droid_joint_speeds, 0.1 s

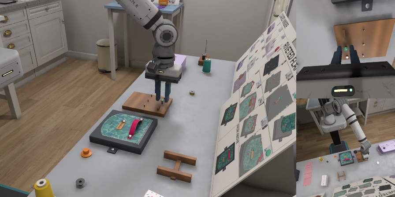R joints -23 59 75 1 45 -64, 666 258 40, 1 1 -100, -100 6 -1, 20. Torso joints 612. Camera 845 -495 472, -25 83 -49, 95 30 2

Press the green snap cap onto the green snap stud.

[0.00, -0.11, 0.03, 0.00, 0.08, 0.00, 0.82, 0.001]
